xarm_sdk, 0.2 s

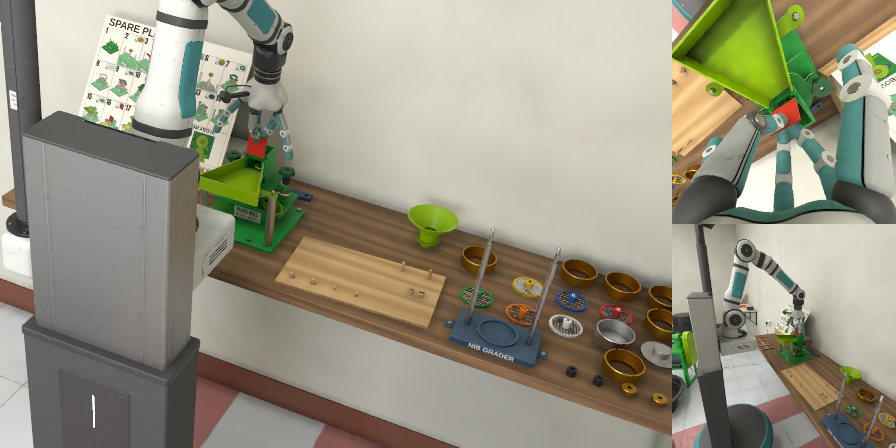R 505 1 236, 7 7 -99, 100 -1 7, 2, tips 0 -7 145, 90 -29 145, 5 8 146, -6 8 148, -91 -30 145. Base. Camera -1106 -655 1119, 82 22 -53, 34 -93 13
arm.set_servo_cartesian([504.5, 1.0, 235.9, 176.1, -4.3, 89.6])
arm.set_gripper_position(9)
arm.move_thumb(0.0, -6.9, 145.4)
arm.move_index(89.5, -29.2, 145.1)
arm.move_middle(5.3, 7.8, 146.2)
arm.move_ring(-6.3, 7.9, 148.2)
arm.move_little(-90.9, -29.8, 144.7)
base.move(0.0, 0.0, 0.0)

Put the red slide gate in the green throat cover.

arm.set_servo_cartesian([507.3, 0.8, 231.1, 176.0, -4.2, 89.7])
arm.set_gripper_position(0)
arm.move_thumb(-1.0, 5.0, 137.7)
arm.move_index(89.4, -29.3, 145.2)
arm.move_middle(-5.5, -5.4, 135.2)
arm.move_ring(0.9, -0.3, 142.2)
arm.move_little(-90.6, -29.8, 144.9)
base.move(-0.2, -0.2, 0.0)
